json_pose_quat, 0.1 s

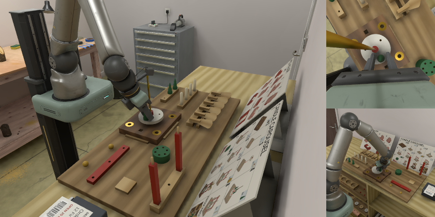R 482 -45 936, 19 41 -89, 90 -44 -1, 32. Base. Camera 903 -687 1381, -42 77 -48, 88 48 -1
{"arm": {"position": [0.482, -0.045, 0.936], "rotation": [0.128, -0.824, -0.516, -0.194], "gripper": 0.032}, "base": [0.000, 0.000, 0.000]}

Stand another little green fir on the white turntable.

{"arm": {"position": [0.481, -0.046, 0.938], "gripper": 0.037}}
